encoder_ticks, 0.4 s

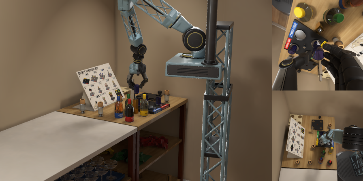R joints -14 50 -42 137 -66 -20 36, 478 -239 184, 11 -25 -96, 96 29 3, 35, tips 0 -28 175, 30 24 177, 0 30 178, -30 24 177. Torso joints 708. Base. Camera -310 2367 827, 28 -93 -24, -96 -29 1
1891,2612,1575,3604,1299,1823,2462,35,0,-28,175,30,24,177,0,30,178,-30,24,177,708,0,0,2048

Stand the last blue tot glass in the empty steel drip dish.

1924,2745,1555,3668,1532,1657,2230,20,0,-24,174,30,25,177,0,22,176,-30,24,177,708,0,0,2048
